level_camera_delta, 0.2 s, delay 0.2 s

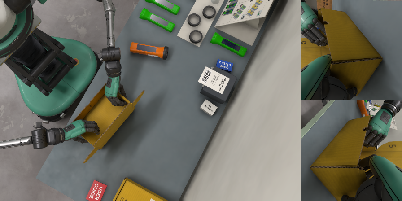R -255 1295 76, 50 79 -35, 62 -6 78, 43, tips 15 20 124, 21 77 125, 4 79 125, -13 77 122, -28 78 109. L -118 1307 236, 54 75 -37, 61 -5 79, 3, tips 11 -38 123, 20 -56 123, 5 -57 123, -13 -57 121, -27 -57 109. Base. Camera 1339, 0 99 17, 100 0 0

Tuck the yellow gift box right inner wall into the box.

R497504495495503499473t502515497i500489498m500493499r500495500l500496500 L503508501502499501497t509465481i500516493m499506498r501505498l500500500 B500500500
